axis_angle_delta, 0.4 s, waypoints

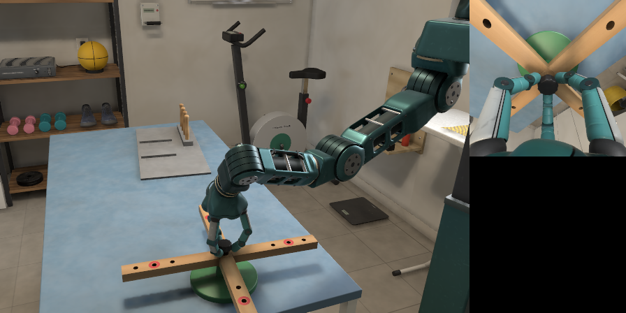R 177 578 99, 0 0 -100, -100 7 0, 28, tips 0 -22 152, 20 11 152, -19 11 152. Base. Camera -493 1038 673, 74 -54 -40, -58 -81 2

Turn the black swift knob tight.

position: 0.0 -0.1 0.1; rotation: -0.02 0.01 -1.00 2.8; gripper: 1.3; thumb: 0.0 0.6 -0.2; index: -0.8 -0.5 -0.3; middle: 0.8 -0.5 -0.3
base: 0.0 0.0 0.0
